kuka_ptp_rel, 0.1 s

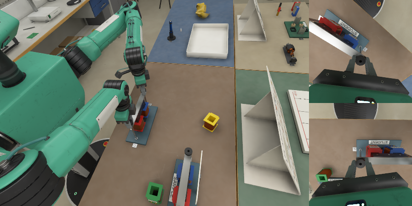R joints 113 1 -104 109 -72 70 84, 388 111 961, 0 0 -100, -31 95 0, 28. L joints 121 74 -117 141 97 -86 -83, 363 309 960, 0 0 -100, -54 84 0, 29. Torso joints 579. Base. Camera 730 -217 1590, -34 56 -76, 92 38 -13

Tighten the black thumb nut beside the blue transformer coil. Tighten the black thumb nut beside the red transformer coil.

R: PTP_REL {A1 1.69, A2 -0.62, A3 -1.67, A4 -0.29, A5 2.01, A6 -1.87, A7 11.73}
R: GRIP(18.0)
L: PTP_REL {A1 0.76, A2 -0.09, A3 -1.10, A4 0.03, A5 -0.15, A6 0.42, A7 -12.90}
L: GRIP(17.7)
SET_torso({t1 1.2})
